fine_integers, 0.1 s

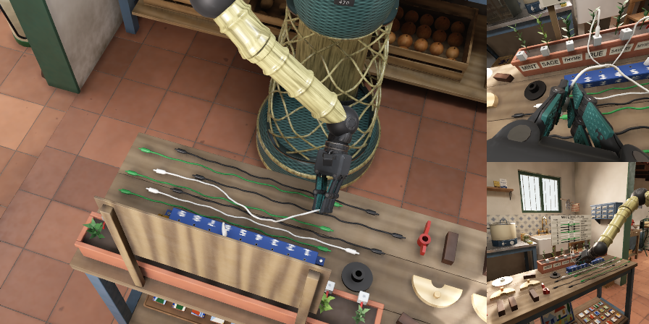R 821 21 923, 82 -7 -57, -35 -84 -41, 11. Base. Camera 1556 -59 2308, -51 -10 -85, -18 98 0
82083,2130,92338,-24988,7702,-13447,1083,0,0,0

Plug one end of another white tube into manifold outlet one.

83117,1789,92012,-24642,6533,-15556,0,1,1,2
